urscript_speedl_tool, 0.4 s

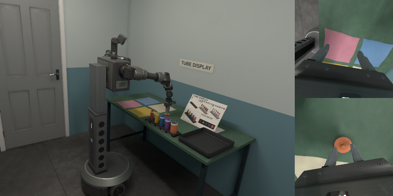R 281 794 2105, 0 100 0, -54 0 -84, 40. L -226 605 2487, 0 100 0, 81 0 59, 88. Base. Camera 1636, 2 30 95, 100 -7 0

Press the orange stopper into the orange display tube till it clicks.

speedl(in_tool([0.000, 0.000, 0.033, 0.00, 0.00, 0.00]), a=5) # right
rq_move(161) # right
speedl(in_tool([0.000, 0.000, 0.000, 0.00, 0.00, 0.00]), a=5) # left
rq_move(50) # left
set_base([0.000, 0.000, 0.000])
